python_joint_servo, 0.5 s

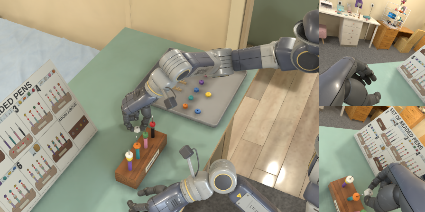R joints 17 64 -57 90 36 -91 36, 562 -36 187, -1 0 -100, 97 25 -1, 5, tips 15 33 125, 15 61 126, 7 44 68, -10 41 60, -21 40 55. L joints 56 11 -71 121 -22 -70 100, 526 191 160, 73 -37 -57, -45 -89 0, 25, tips 15 -27 124, 21 -66 125, 4 -67 125, -12 -67 122, -27 -69 109. Torso joints 628. Base. Camera 393 808 1111, 9 -71 -70, -99 -12 0
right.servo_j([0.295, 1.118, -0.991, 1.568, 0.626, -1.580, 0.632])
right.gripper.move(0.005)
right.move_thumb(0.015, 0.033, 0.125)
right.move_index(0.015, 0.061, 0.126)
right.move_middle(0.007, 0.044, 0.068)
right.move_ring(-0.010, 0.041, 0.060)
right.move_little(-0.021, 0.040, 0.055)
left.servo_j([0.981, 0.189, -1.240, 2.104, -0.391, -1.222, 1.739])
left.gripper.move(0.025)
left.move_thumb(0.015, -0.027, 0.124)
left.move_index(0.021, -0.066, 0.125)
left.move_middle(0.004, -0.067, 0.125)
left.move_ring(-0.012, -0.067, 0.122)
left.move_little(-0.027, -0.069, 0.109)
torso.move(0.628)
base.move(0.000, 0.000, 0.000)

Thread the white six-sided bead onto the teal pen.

right.servo_j([0.309, 1.083, -0.998, 1.539, 0.637, -1.536, 0.614])
right.gripper.move(0.000)
right.move_thumb(0.015, 0.039, 0.123)
right.move_index(0.016, 0.054, 0.124)
left.servo_j([0.979, 0.191, -1.239, 2.105, -0.390, -1.224, 1.740])
left.move_index(0.021, -0.067, 0.125)
